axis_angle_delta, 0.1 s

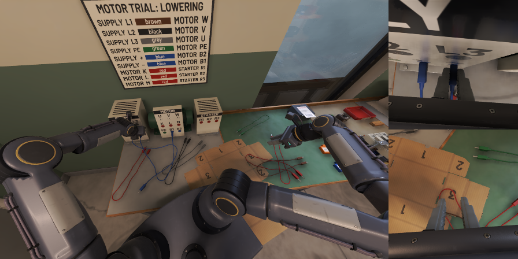R 136 -561 205, 45 13 -88, 27 -96 0, 24. L 623 -4 94, 42 -19 -89, -41 -91 0, 11. Base. Head -31 52. Camera 32 -40 749, 53 -32 -78, -52 -85 0

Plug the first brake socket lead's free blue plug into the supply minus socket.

right position: -0.1 0.0 0.0; rotation: 0.10 0.99 0.04 0.1
left position: 1.3 -0.6 0.1; rotation: -0.44 -0.90 -0.01 1.3; gripper: 0.0
